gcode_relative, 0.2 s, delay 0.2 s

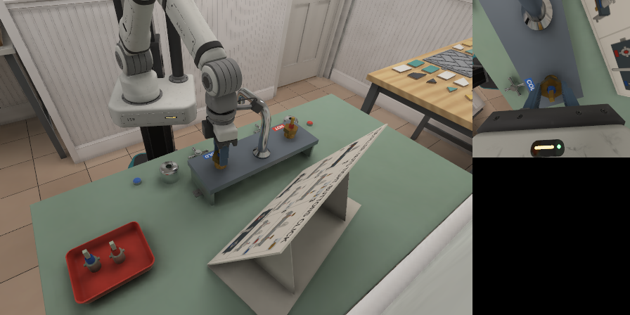R 577 269 932, 0 0 -100, 98 18 0, 39. Camera 1096 201 1414, -72 15 -68, 16 99 5

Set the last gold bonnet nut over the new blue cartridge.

G91 G1 X0.0 Y-0.1 Z0.0 A0.4 B-0.1 C-22.8 S29.7
